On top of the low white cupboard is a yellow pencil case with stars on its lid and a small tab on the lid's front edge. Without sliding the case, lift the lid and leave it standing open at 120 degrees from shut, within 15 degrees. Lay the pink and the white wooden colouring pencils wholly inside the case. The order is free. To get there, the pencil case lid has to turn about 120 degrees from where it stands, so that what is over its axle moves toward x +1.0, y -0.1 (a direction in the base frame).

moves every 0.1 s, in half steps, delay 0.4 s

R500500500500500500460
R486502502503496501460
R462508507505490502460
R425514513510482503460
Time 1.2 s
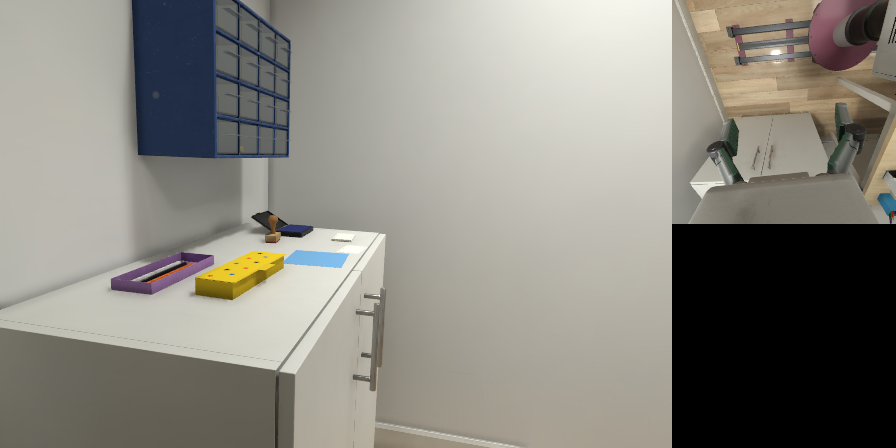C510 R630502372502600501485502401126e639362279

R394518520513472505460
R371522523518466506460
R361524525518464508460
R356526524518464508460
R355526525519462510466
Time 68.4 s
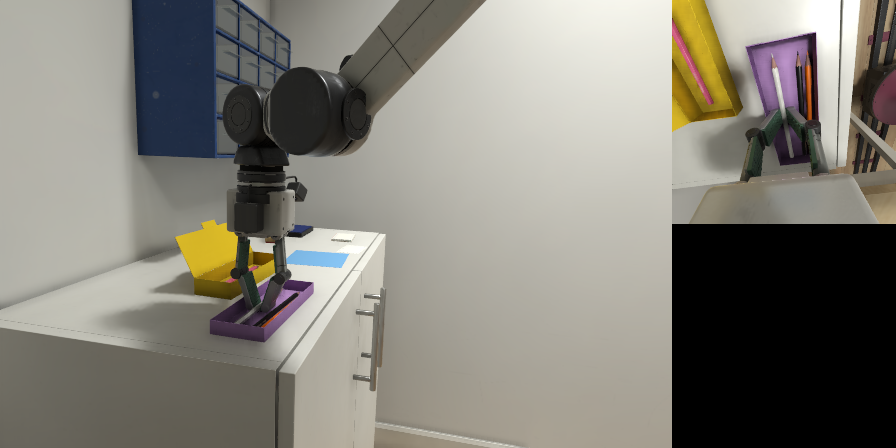C510 R478554389500600500596500474008e560424326

hold
hold
R500478500
R498460505
R491446525501500502500
R483450548503500503500
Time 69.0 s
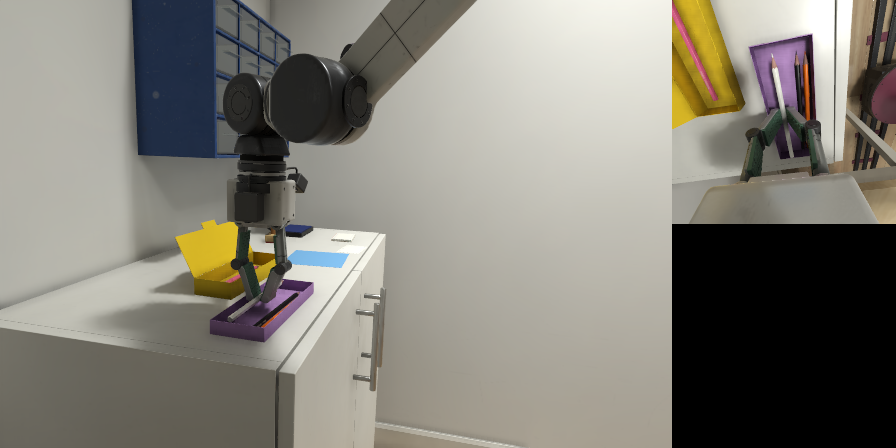C510 R478551388500600500596500474008e561422326

R472466574506500504500
R465482590508502503500
R463494599509502505500
R461500605510502504500
R463500604510500504500
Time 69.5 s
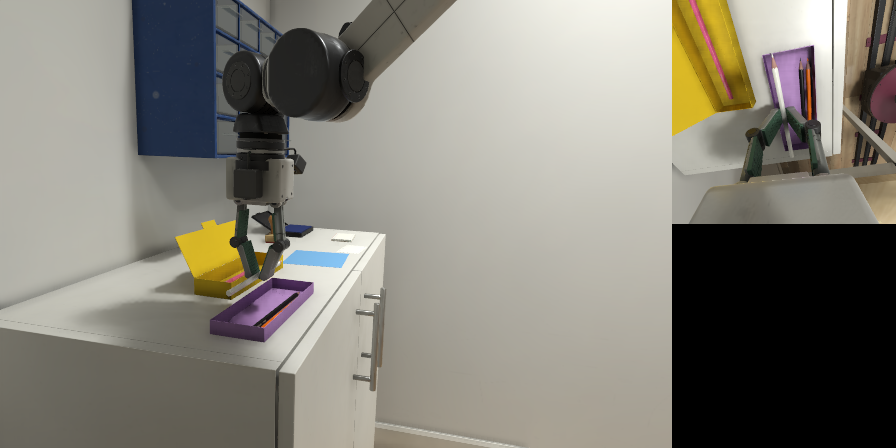C510 R477544393499600501596501474008e562420326

R463502599510500504500
R471512581
R480518558506502504500
R489518532
hold
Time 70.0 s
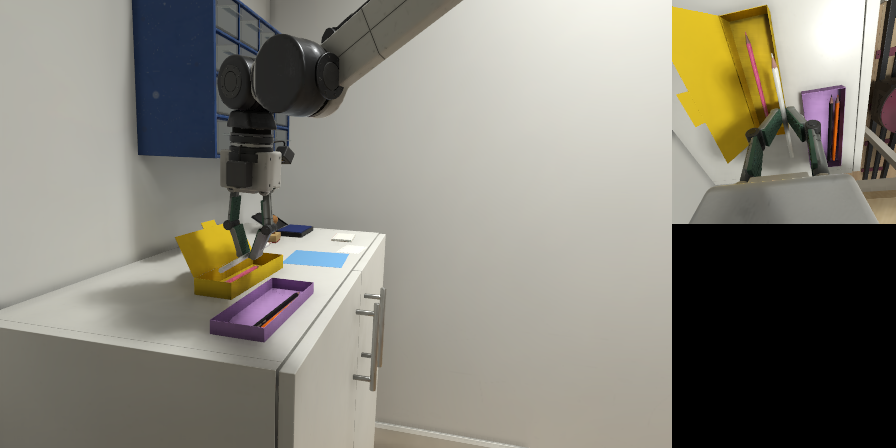C510 R469542413497600506596504473008e561432332

hold
hold
hold
hold
hold
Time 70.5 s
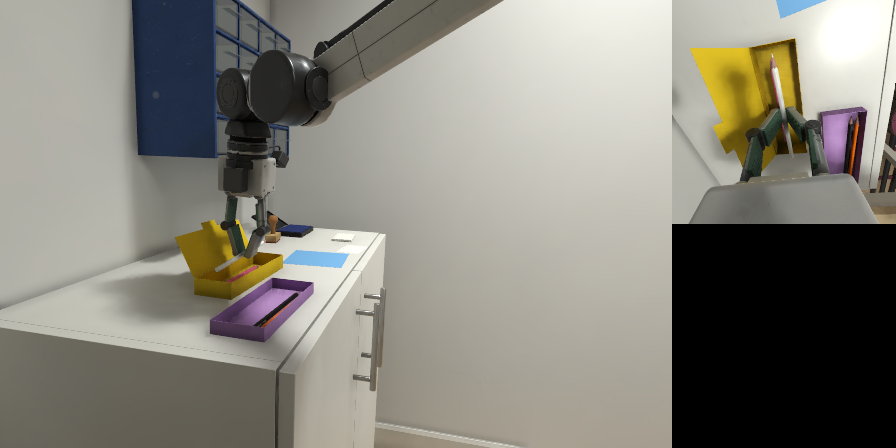C510 R466545422495599509596507472008e559444337

R498514501
R498528501
R498538501
R498538501
R499530498
R500524500
R500516500
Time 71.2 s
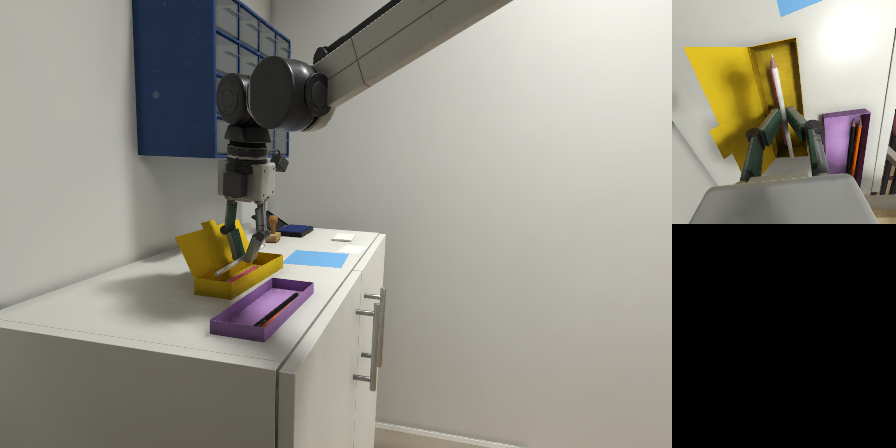C510 R465547422495599509596507472008e559445337

R500508500
hold
hold
hold
R500500500500500500510
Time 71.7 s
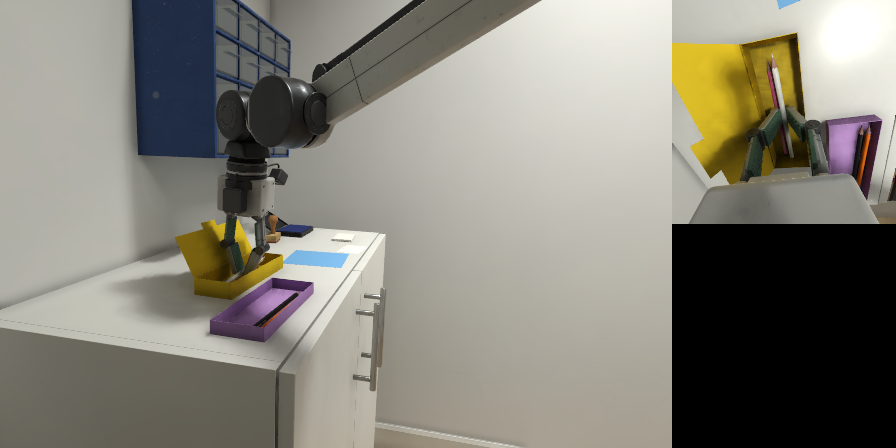C510 R465552422495599509596507472008e558449338

R500500500500500500504
R500492500
R500480500
R502458495502498499500
R505438485504498498500
R512436461510498498500
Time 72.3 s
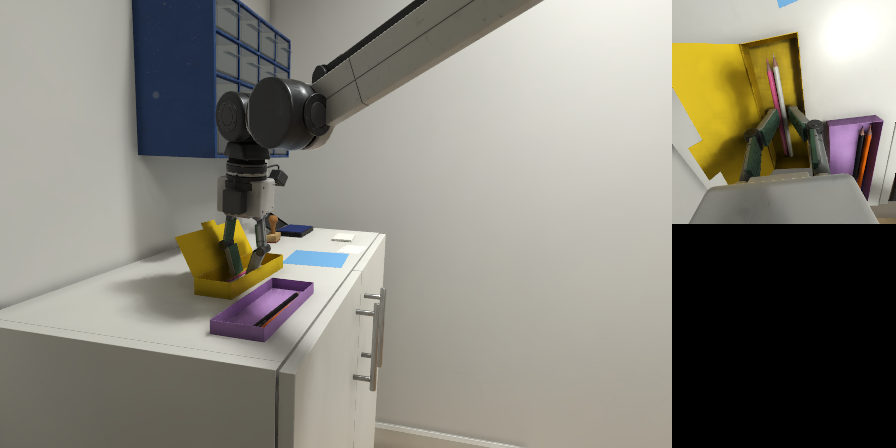C510 R465553422495599509596507472018e558449338

R524452427518498497500
R537472396526498494500
R545484378530498494500
R547490371532498493500
R547492371532498493500
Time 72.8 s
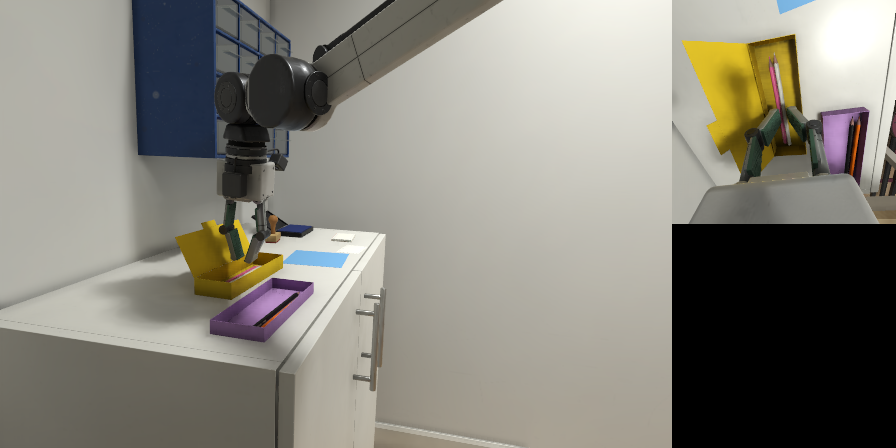C510 R466545420496599511596507473012e559441335

R547492371531498492500
R547492371531498492500
R547492371531498492500
R545494373529498492500
R539508393526498494500
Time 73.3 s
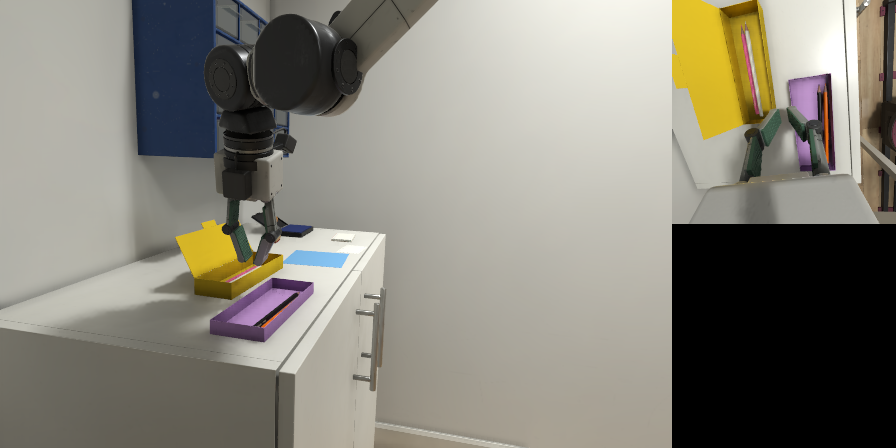C510 R474541397498595531597509476012e561415320

R526526427517500495500
R514534460509500496500
R506528482
hold
hold
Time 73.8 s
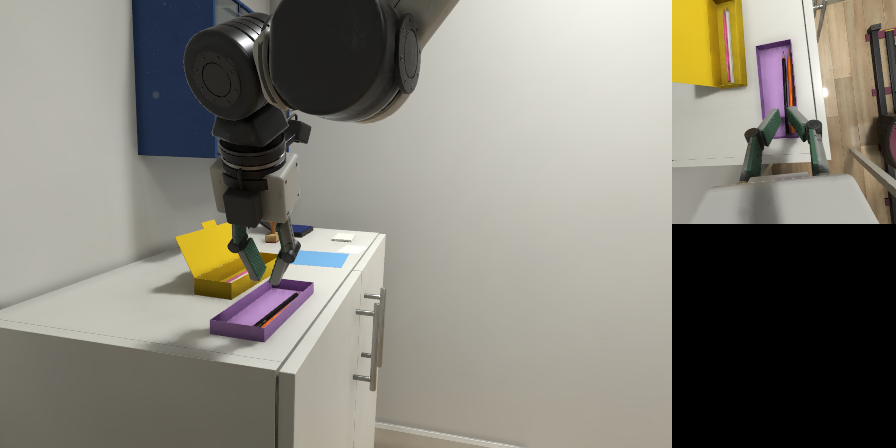C510 R483539372502587550598510480012e561404304

hold
hold
hold
hold
R498514501
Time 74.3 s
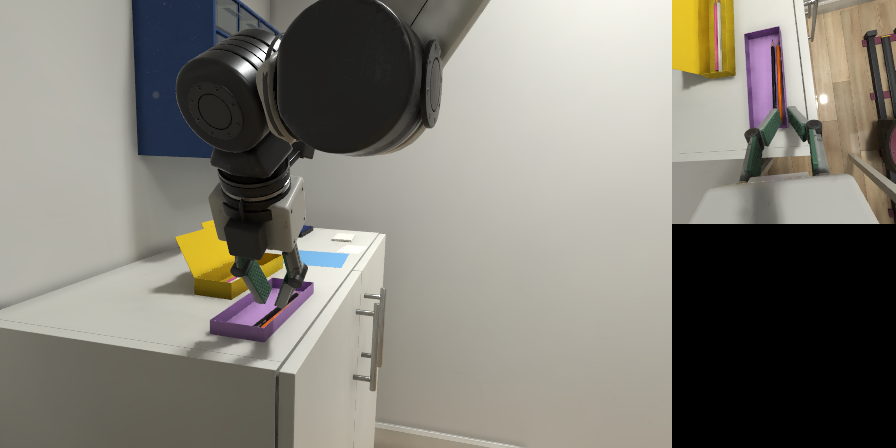C510 R485544367503584554598509481012e559405301

R497528499
R497536499
R497536499500502500500
R499530498
R500528500
R500518500
hold
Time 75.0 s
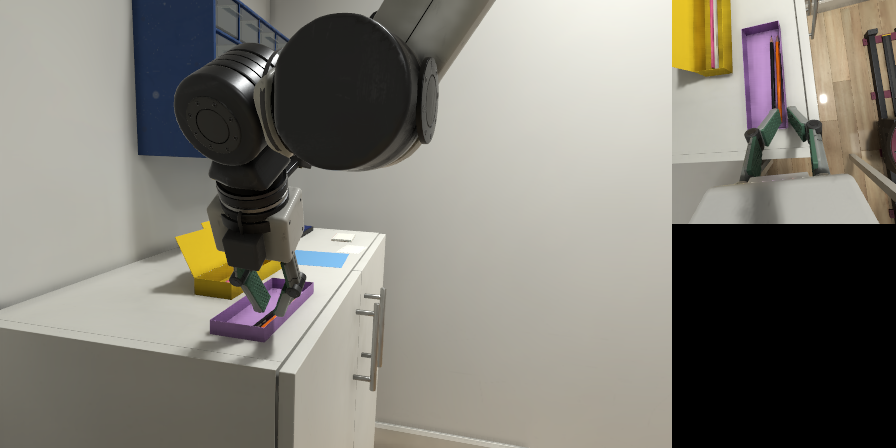C510 R485547367503584553598509481012e557408302

hold
hold
R500502500500500500488
hold
hold
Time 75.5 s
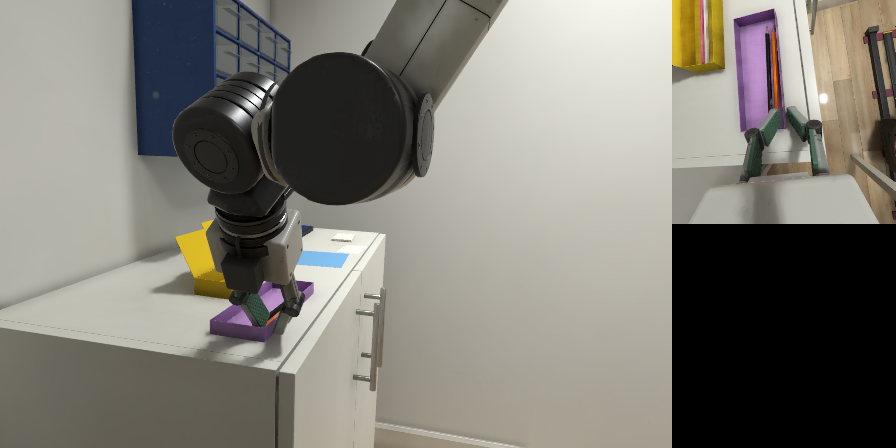C510 R485552367503584554598509480012e555411303

R500502500
hold
hold
hold
hold
R498484501
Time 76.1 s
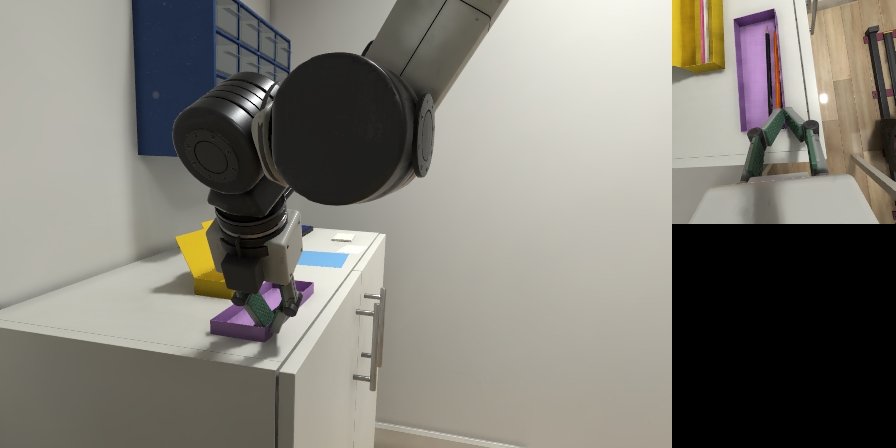C510 R485552367503584554597509480001e555411303

R498462501
R500428500
R500402500
R498384501
R489380505
R464392517
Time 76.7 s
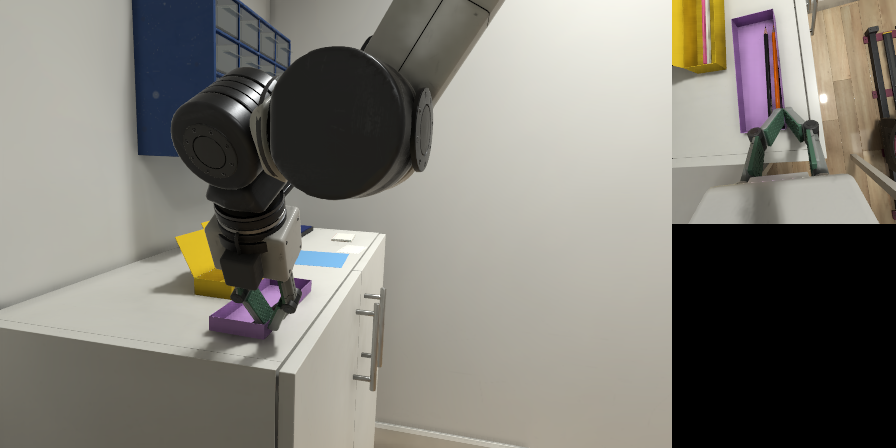C510 R484550367504584553598509480001e555410302

R434412529
R403444542
R384470550502498499500
R375490553
R372498557
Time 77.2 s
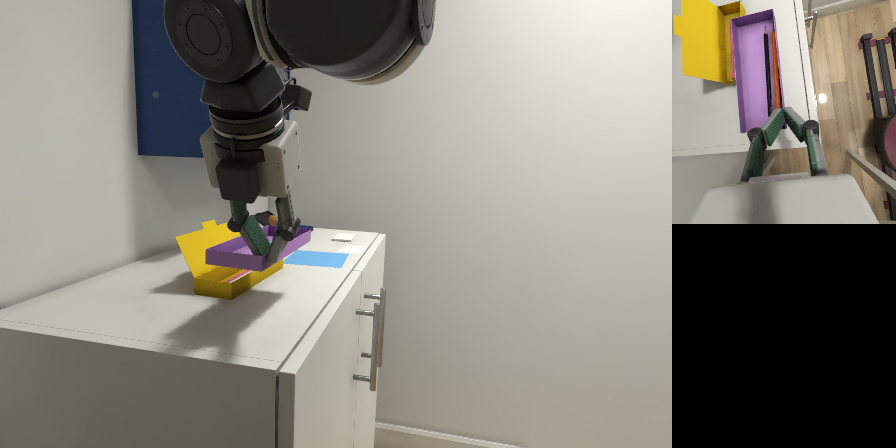C510 R483529368504585553597509480001e565397298

R372500557
R370502557
R372504557502498504500
R379510558
R411532556
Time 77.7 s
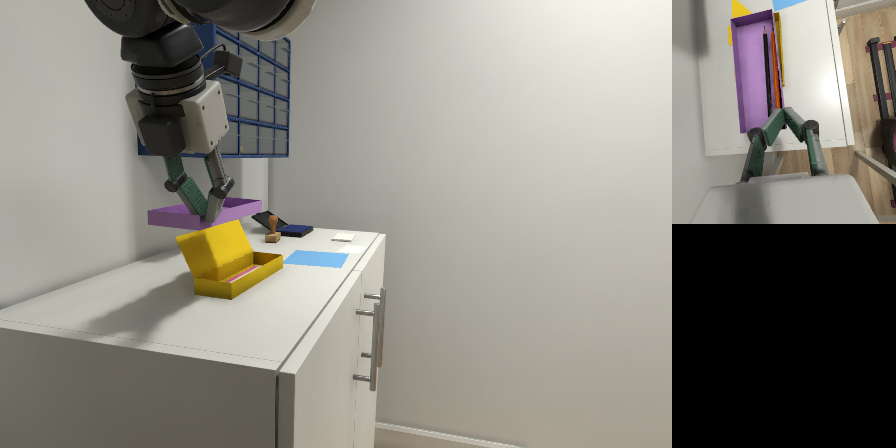C510 R461522377504585553598508480001e557407301

R447556556
R481576553
R499584550
R509588548
R511588547
